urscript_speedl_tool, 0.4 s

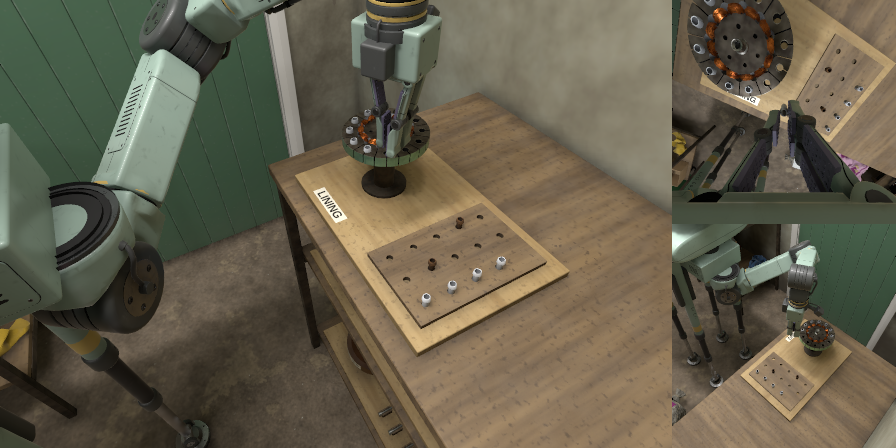R 54 315 452, 0 100 0, 81 0 -59, 10. Base. Camera 501, -4 73 69, 100 6 0

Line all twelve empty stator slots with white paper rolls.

speedl(in_tool([0.058, -0.053, 0.030, 0.00, 0.00, 0.00]), a=5)
rq_move(240)
set_base([0.000, 0.000, 0.000])
